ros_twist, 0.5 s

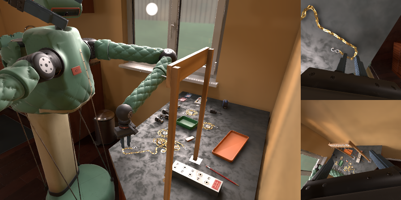R 513 -578 742, 78 37 -50, 17 -90 -40, 110. L 467 -159 45, 0 0 -100, -72 -69 0, 24. Camera 785 -998 749, -19 88 -43, 98 22 2

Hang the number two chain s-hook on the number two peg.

right_twist: {linear: {x: 0.000, y: 0.000, z: 0.000}, angular: {x: 0.00, y: 0.00, z: 0.00}}
right_gripper: {position: 0.110}
left_twist: {linear: {x: 0.060, y: 0.059, z: -0.004}, angular: {x: 0.00, y: 0.01, z: 0.83}}
left_gripper: {position: 0.000}
